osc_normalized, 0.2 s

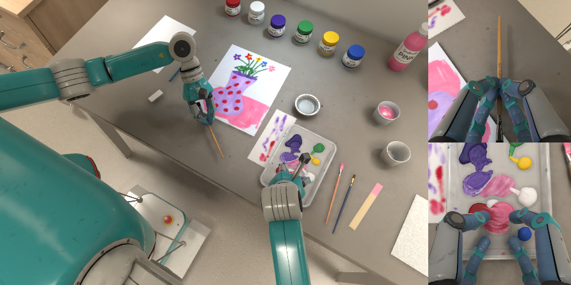R 398 -398 26, 52 -3 -86, -63 -69 -36, 37, tips 0 -25 123, 25 0 123, 0 26 123, -27 0 124. L 443 -118 38, -38 -52 -76, -89 0 45, 3, tips 0 7 124, 7 0 124, 0 -9 124, -9 0 124. Camera 127 -353 781, 33 22 -92, 51 -86 -3

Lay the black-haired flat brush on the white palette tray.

[0.000, 0.000, 0.000, 0.000, 0.000, 0.000, 0.41, 0.000, 0.000, 0.000, 0.000, 0.000, 0.000, 0.000, 0.000, 0.000, 0.006, 0.000, 0.000, 0.002, 0.002, 0.101, -0.005, 0.011, 0.183, 1.00, 0.000, 0.000, 0.000, 0.000, 0.000, 0.000, 0.000, 0.000, 0.000, 0.000, 0.000, 0.000]
